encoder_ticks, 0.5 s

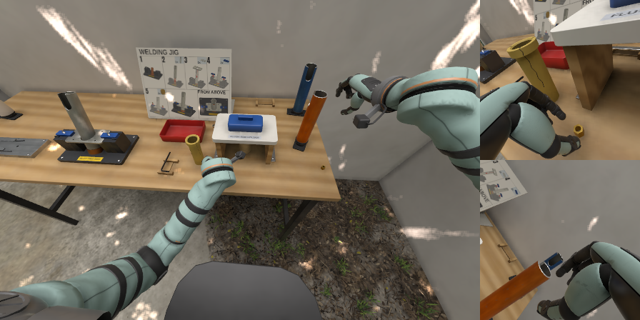R joints 49 63 -18 123 65 -85 64, 556 -233 1091, 47 1 -88, 86 24 45, 24, tips 12 14 104, 13 65 105, 5 36 63. L joints 25 5 -29 117 22 -133 139, 476 115 861, 36 -22 -91, -53 -85 0, 17, tips 13 -19 105, 13 -60 106, 6 -37 62. Torso joints 235. Base. Head 5 45. Camera 143 5 1352, 61 6 -79, 8 -100 -1
2603,2763,1838,3449,2785,1078,2772,24,12,14,104,13,65,105,5,36,63,2327,2105,1723,3375,2295,530,3627,17,13,-19,105,13,-60,106,6,-37,62,235,0,0,2048,2100,2557

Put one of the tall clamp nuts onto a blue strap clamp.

2603,2763,1838,3450,2785,1078,2772,24,13,13,104,12,66,105,5,37,62,2343,2161,1686,3320,2296,616,3645,16,13,-19,105,13,-59,106,6,-36,62,235,0,0,2048,2099,2558
